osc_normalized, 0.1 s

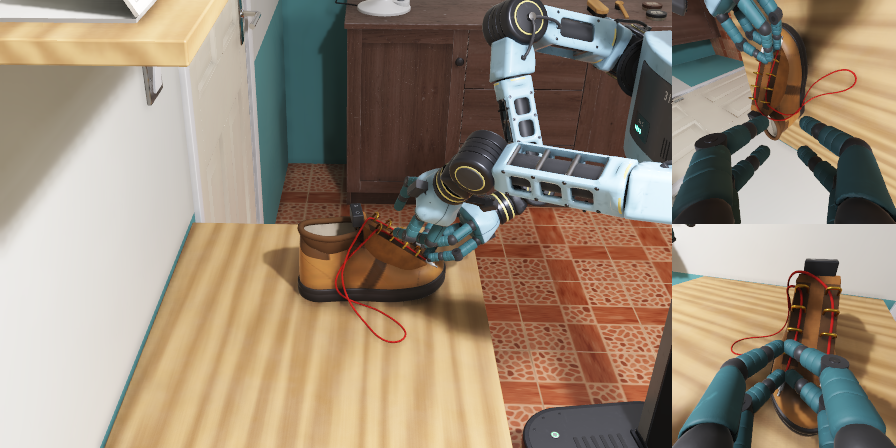R 510 10 96, 90 22 -38, 24 -97 0, 0, tips 18 -6 132, 19 6 132, -19 8 131, -19 -5 131. L 574 127 225, 30 -59 -75, 15 80 -57, 30, tips 19 23 131, 19 -23 131, -19 -23 131, -19 23 131. Base. Camera 798 1208 875, -8 -85 -51, -100 10 0

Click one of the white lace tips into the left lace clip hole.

[0.002, 0.001, -0.003, 0.000, 0.000, 0.000, 1.00, 0.000, 0.000, 0.000, 0.000, 0.000, 0.000, 0.000, 0.000, 0.000, 0.000, 0.000, 0.000, 0.000, 0.000, 0.000, 0.000, 0.000, 0.000, 0.46, 0.000, 0.000, 0.000, 0.000, 0.000, 0.000, 0.000, 0.000, 0.000, 0.000, 0.000, 0.000, 0.000, 0.000, 0.000]
